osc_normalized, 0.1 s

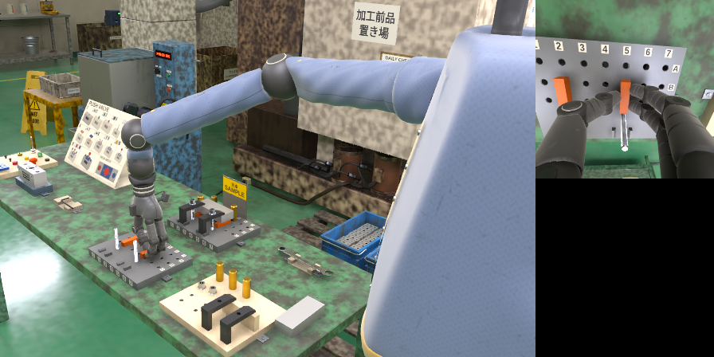R 917 -305 32, -5 1 -100, -95 32 5, 11, tips 0 -17 176, 15 16 178, -15 16 178. Base. Camera 48 773 825, 38 -84 -38, -90 -43 4

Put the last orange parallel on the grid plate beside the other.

[0.000, 0.000, 0.000, 0.000, 0.000, 0.000, 1.00, 0.000, 0.000, 0.000, 0.000, 0.000, 0.000, 0.000, 0.000, 0.000, 0.000, 0.000, 0.000]
